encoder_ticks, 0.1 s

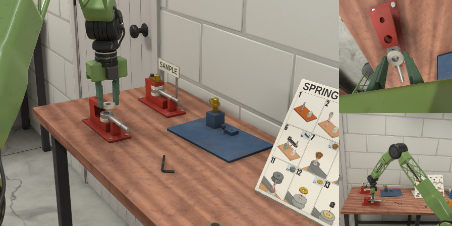R joints -12 45 100 0 35 -41, 865 178 83, 0 0 -100, 81 -59 0, 38. Torso joints 703. Base. Camera -493 -606 666, 86 37 -36, 40 -92 0
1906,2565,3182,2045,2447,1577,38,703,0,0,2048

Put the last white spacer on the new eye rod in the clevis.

1903,2569,3182,2048,2442,1576,32,703,0,0,2048
